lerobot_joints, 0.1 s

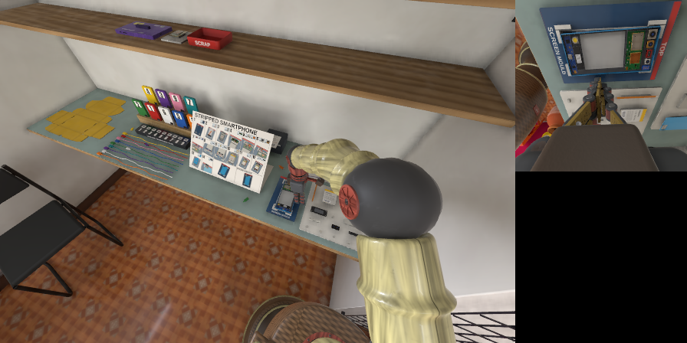R joints -36 14 36 86 -14 50 -53, 502 285 851, 3 -20 -98, 99 15 0, 0. Torso joints 130. Camera 41 234 1613, 52 31 -79, 52 -86 0
{"j1.pos": -36.3, "j2.pos": 13.7, "j3.pos": 35.7, "j4.pos": 86.1, "j5.pos": -13.5, "j6.pos": 50.2, "j7.pos": -53.0, "grip.pos": 0, "t1.pos": 129.7}

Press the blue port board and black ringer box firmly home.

{"j1.pos": -36.2, "j2.pos": 13.8, "j3.pos": 35.8, "j4.pos": 86.1, "j5.pos": -13.6, "j6.pos": 50.0, "j7.pos": -53.0, "grip.pos": 0, "t1.pos": 129.7}
